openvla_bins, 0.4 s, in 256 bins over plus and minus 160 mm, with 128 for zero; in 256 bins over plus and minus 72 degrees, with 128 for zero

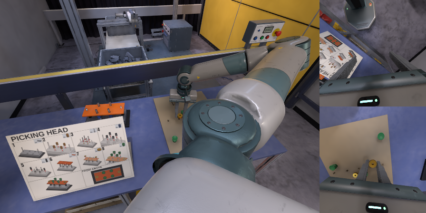R 113 49 826, 0 71 70, -100 -7 7, 29. L -467 262 239, 0 71 70, -46 62 -63, 128. Base. Head -62 45. Camera 722, 0 -71 -70

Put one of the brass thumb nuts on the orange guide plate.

101 124 128 128 125 125 0 128 128 128 128 128 128 255 128 128 128 128 128
